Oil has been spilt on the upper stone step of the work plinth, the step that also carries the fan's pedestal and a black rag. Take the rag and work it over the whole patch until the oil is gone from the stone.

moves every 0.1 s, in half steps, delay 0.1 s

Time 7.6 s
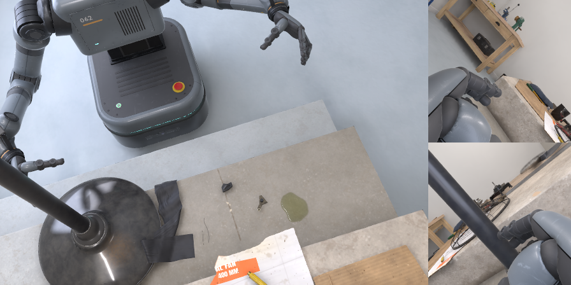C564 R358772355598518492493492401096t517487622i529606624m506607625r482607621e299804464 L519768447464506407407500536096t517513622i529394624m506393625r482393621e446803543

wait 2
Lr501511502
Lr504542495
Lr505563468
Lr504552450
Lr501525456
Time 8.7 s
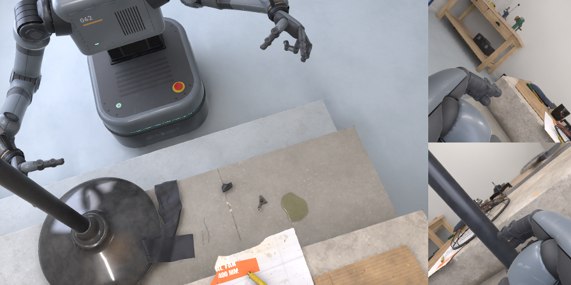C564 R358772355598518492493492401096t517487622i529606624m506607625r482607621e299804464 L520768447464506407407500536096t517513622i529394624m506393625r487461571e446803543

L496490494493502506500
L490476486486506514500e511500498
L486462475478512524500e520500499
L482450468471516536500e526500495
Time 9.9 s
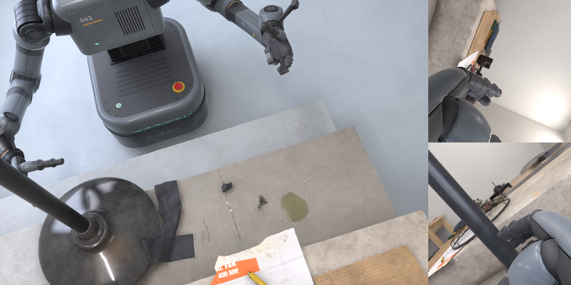C564 R358772355598518492493492401096t517487622i529606624m506607625r482607621e299804464 L512739429472421446462457582096t517513622i529394623m506393625r487460567e465803537

L483538399506568631500e561482476
L467570389519568636500e561478476
L445600385533566637500
L425626394545562635500
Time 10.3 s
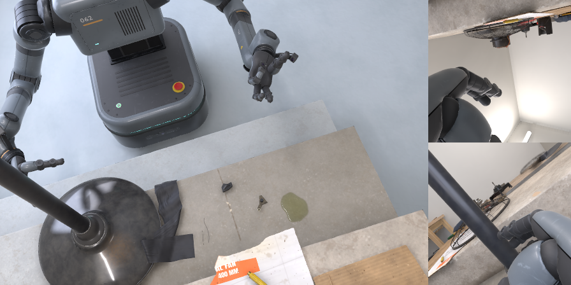C564 R358772355598518492493492401096t517487622i529606624m506607625r482607621e299805464 L510746405536425444557470576096t517513622i529394623m506393625r487460567e478800531

L411644413554554632500
L403646433560546630500
L405632453558536627500
L408610467556526622500
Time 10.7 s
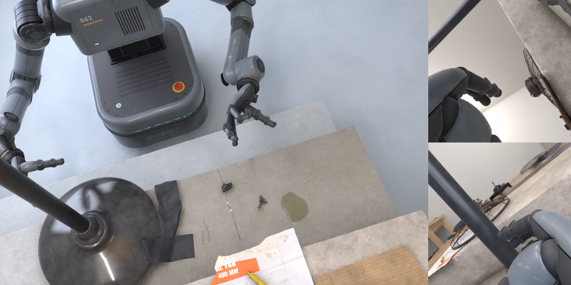C564 R358772355598518492493492401096t517487622i529606624m506607625r482607621e299804464 L492778384545500411586527544096t517513622i529394623m506393625r487460567e488796525

L407586475553522614500
L406564481549518607500
L408546488546516597500
L413532492543514585500
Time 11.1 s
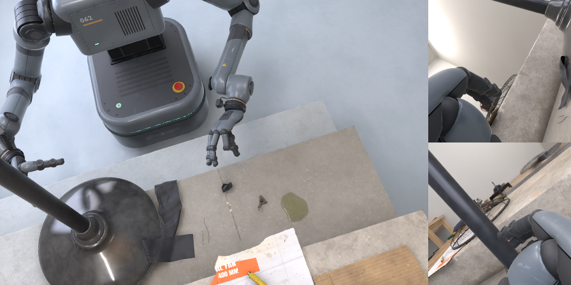C564 R358772355598518492493492401096t517487622i529606624m506607625r482607621e299804464 L470800378502558419548571552096t517513622i529394623m506393625r487460567e490797517

L420522495539512573500
L430512499535512560500e497506475
L442506501528510549500e504500478
L456504503521508536500
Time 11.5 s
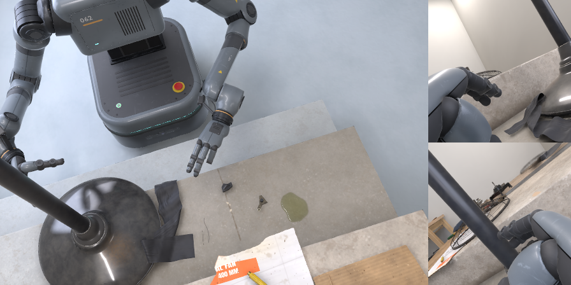C564 R357772355598518492493492401096t517487622i529606624m506607625r482607621e299804464 L450806377457568440512570570096t517513622i529394623m506393625r487460567e488800510

L472502500513506522500
L485500501506502511500
L496500500503500503500
hold
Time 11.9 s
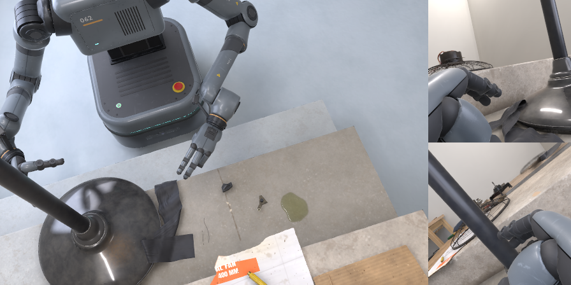C564 R357772355598518492493492401096t517487622i529606624m506607625r482607621e299804464 L443807378442564450503563578096t517513622i529394623m506393625r487460567e487801508

hold
hold
L494514493t500496501i500504501m500504500
L489532485t500490502i499509501m500510500
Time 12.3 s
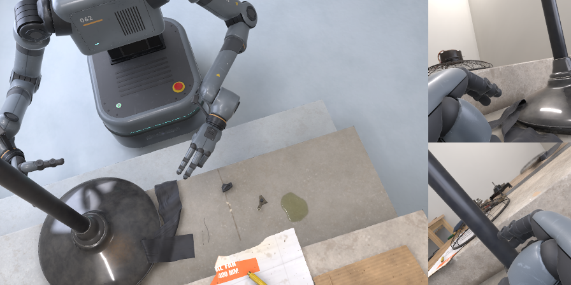C564 R358772355598518492493492401096t517487622i529606624m506607625r482607621e299804464 L443807378442565450502562578096t517513622i529394623m506393625r487460567e487801508

L486544480t500495502i500502501m500503501r500500499
L485550477t500484503i499508501m500509500r500500497
L483552476t500497500i500503500m500503500r500500499
L484550475t500492501i500505501m500504500
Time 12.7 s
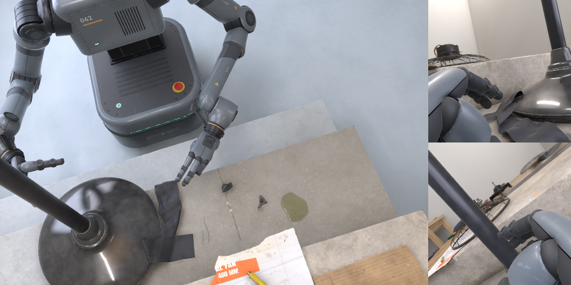C564 R358772355598518492493492401096t517487622i529606624m506607625r482607621e299804464 L440816374442565450502563578088t517504624i529399625m506400625r487460566e486802504

L487542473498500499500t500484501i500505500m500507500r500500498
L492530471t500504499i501495498m500500499r500500501
L497518473500500500500i501493497m500498499
L500510477i501491497m500496500
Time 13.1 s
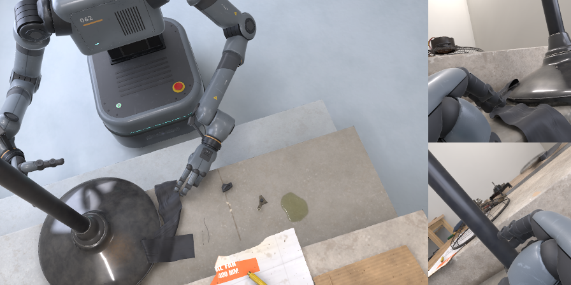C564 R357772355598518492493492401096t517487622i529606624m506607625r482607621e299804464 L437825368442564450503563577066t517492626i527412628m506407625r487460564e486802497

L501504485i501494497
hold
Lt498499500
Lt498494501i500497500m500502500
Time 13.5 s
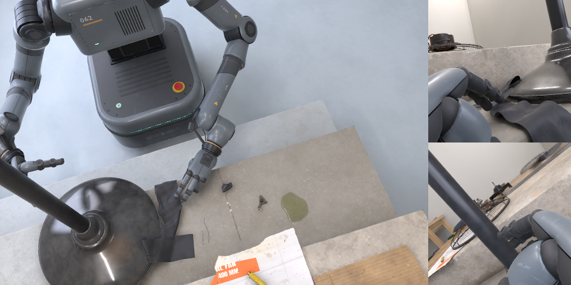C564 R357772355598518492493492401096t517487622i529606624m506607625r482607621e299804464 L437826365442564450503563578085t519505623i528404626m506403625r487460566e486801494

L498502499t497498500i500501500m500500499
L485502499t497497500i500502500m500499500
L473504498m500499500r500500501
L465504495t498496501
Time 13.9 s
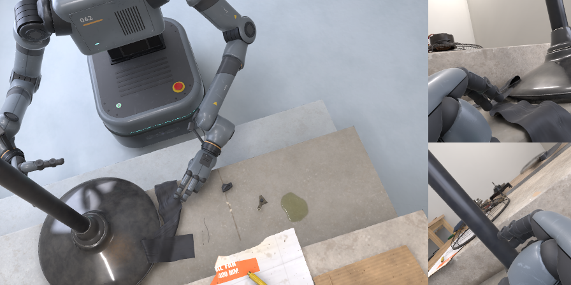C564 R358772355598518492493492401096t517487622i529606624m506607625r482607621e299804464 L436826365442564450503563578085t519505623i528403625m506404624r487460566e485802494

L462502492
L459502489t499496501
L461498489
L469488492499500504500
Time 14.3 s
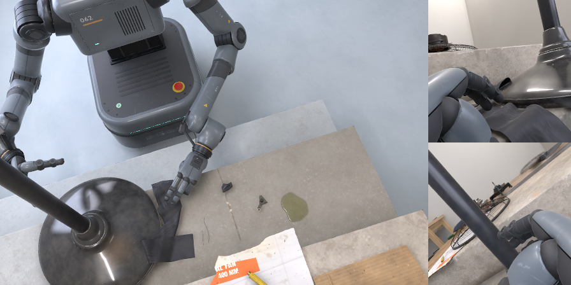C564 R357772355598518492493492401096t517487622i529606624m506607625r482607621e299804464 L428826363442565450503563578084t516505623i528404625m506403624r487460566e476807493

L478476496496500505500t500496501
L489468500
L495464502496500505500t501496500
L497462503495500507500
